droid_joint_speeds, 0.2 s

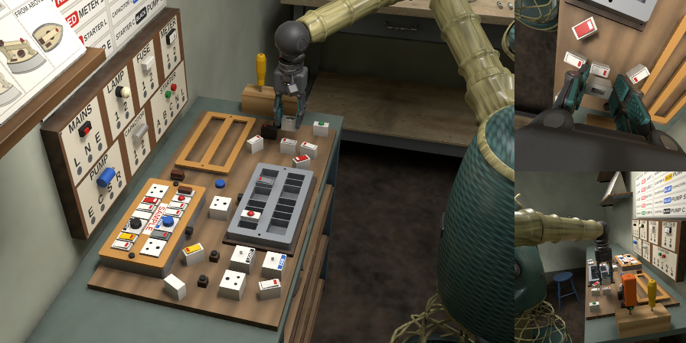R joints 138 53 52 117 -65 -80 -38, 626 -261 133, 0 0 -100, 100 2 0, 43. Torso joints 466. Camera 329 1011 965, 23 -75 -62, -96 -29 -1

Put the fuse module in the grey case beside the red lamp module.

[-0.09, -0.44, 0.17, -0.02, 0.18, 0.17, 0.33, 0.73, 0.002]
